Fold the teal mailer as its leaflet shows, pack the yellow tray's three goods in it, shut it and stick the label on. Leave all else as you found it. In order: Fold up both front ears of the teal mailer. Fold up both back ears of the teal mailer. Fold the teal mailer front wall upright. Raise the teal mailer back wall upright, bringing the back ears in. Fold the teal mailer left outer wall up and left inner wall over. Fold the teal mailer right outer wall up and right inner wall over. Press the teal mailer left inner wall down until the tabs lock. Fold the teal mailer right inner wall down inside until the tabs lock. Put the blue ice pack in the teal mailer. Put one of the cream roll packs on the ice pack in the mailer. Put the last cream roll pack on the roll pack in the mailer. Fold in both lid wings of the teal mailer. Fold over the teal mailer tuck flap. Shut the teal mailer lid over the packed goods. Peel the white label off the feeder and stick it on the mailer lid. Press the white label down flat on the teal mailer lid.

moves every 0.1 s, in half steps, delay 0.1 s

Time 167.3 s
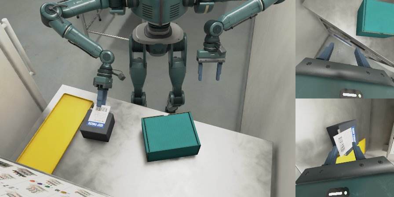C553 R445728407485565425487424437043e394659480 L565703423500587450400500499066e629636484

R500500497500500500496
R500500497
R500500497498500499496
hold
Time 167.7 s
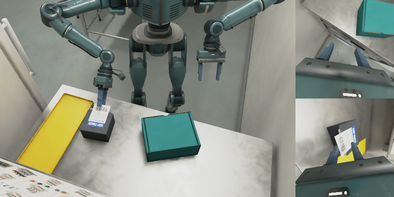C553 R445727407485565425487424437035e394659481 L565703423500587450400500499066e629636484

R499500494500500500496
hold
R499500494497500500496
R499502494
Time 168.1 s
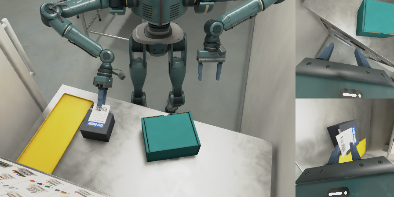C553 R445727407485565425488424437028e394659481 L565703423500587450400500499066e629636484

R497504493500502500496
R497502493
R499502492499500502496
R497502493497500500500
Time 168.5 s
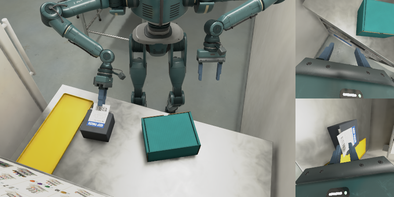C553 R445727408485565425488424436021e394659481 L565703423500587450400500499066e629636484

R497502493498500499496
hold
R497504493500500500496
hold
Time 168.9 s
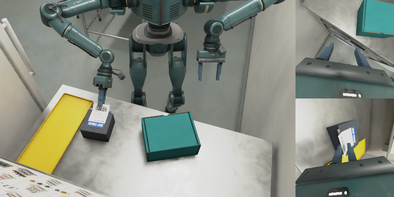C553 R445728406485565425487424437013e394659481 L565703423500587450400500499066e629636484

R500500500499500502497
hold
R500500500500500500497
hold
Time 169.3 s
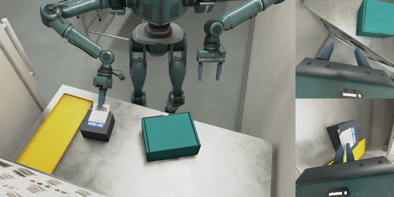C553 R445728407485564425488423437003e394659480 L565703423500587450400500499066e629636484

R500500500500500500497
R500500500
hold
hold
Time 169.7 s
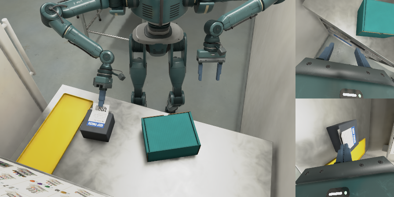C553 R445728407485564425488423437000e394659480 L565703423500587450400500499066e629636484

R500478497
R499452494
R499424492e494466515
R499412492e494460518
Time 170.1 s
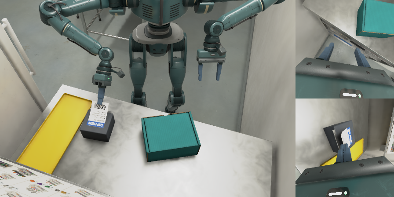C553 R444718405485564425488423437000e393655483 L565703423500587450400500499066e629636484

R499440494
R500482497
hold
hold
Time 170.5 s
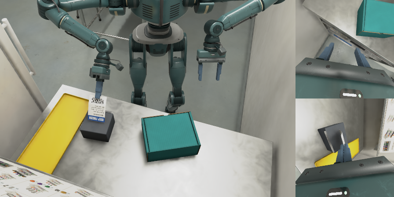C553 R444710404485564425488423437000e392652484 L565703423500587450400500499066e629637484

hold
hold
hold
hold
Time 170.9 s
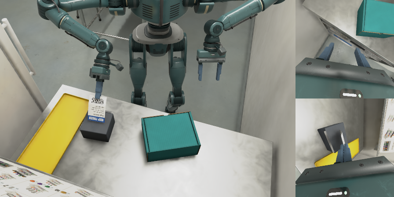C553 R444711405485564425488423437000e392652484 L565703423500587450400500499066e629637484

hold
R538482485500496500500
R574464469500490500500
R589460461500488500500
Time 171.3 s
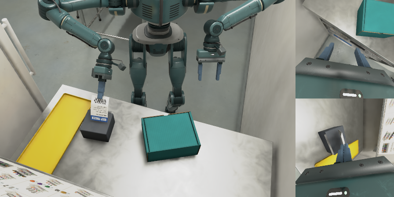C553 R452707401488564424490423437000e397649479 L565703423500587450400500499066e629636484

R591468462500486500500e555470446
R594480464500486500500e565476443
R594490464500486500500e568486445
R594498464500486500500e568494450
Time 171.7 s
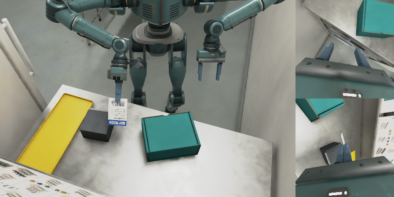C553 R472702393495564424497424436000e411645466 L565703423500587450400500499066e629636484

R595498462498486499500e570498454
R594500464498488499500
R596502465500488500500
R596506465500486500500
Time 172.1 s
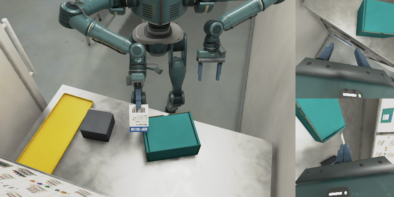C553 R493702384502564423503423436000e427645457 L565703423500587450400500499066e629636484

R594508464500486500500
R594512464500486500500
R588512467498488499500e573514481
R554508479498492499500
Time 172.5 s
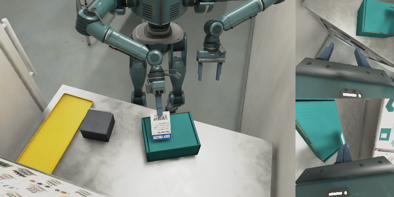C553 R514705377510564424509423436000e444649451 L565703423500587450400500499066e629636484

R516502494
hold
hold
hold
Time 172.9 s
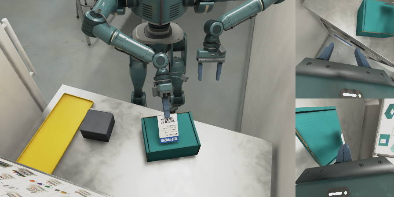C553 R516705376511564424509423437000e446649450 L565703423500587450400500499066e629636484

hold
R491502499
R486506500
R490516497
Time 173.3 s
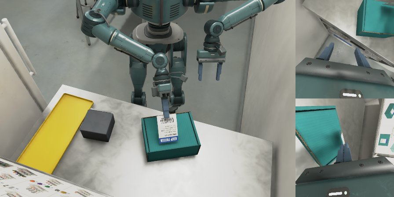C553 R515706376511564424510423437000e444649450 L565703423500587450400500499066e629636484

R495526497
R498534506
R497536518
R495540524
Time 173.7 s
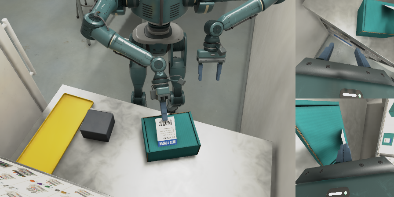C553 R514712377511564424509423437000e444653450 L565703423500587450400500499066e629636484

R497542525
R498544520
R497542515
R499534509
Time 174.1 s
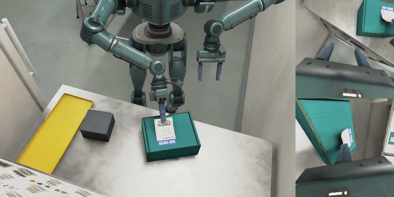C553 R513722382511564424509423437000e443658450 L565703423500587450400500499066e629636484

R498526506
R499514504
hold
hold
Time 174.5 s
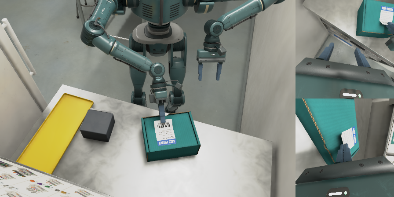C553 R513724382511563423509422438000e443660449 L565703423500587450400500499066e629636484

R500508503504500501515
hold
hold
hold
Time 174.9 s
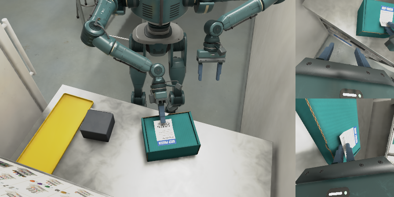C553 R513725382511564424509423437015e443660449 L565703423500587450400500499066e629636484

R500498503
R500494503
R500490507
R497488522e490486503
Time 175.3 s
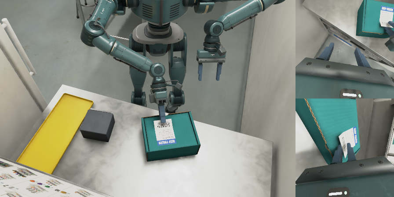C553 R513724383511564424510423436015e442659449 L565703423500587450400500499066e629636484

R493490534e488486504
R494484530e487480505
R498474516e492480504
R499482504
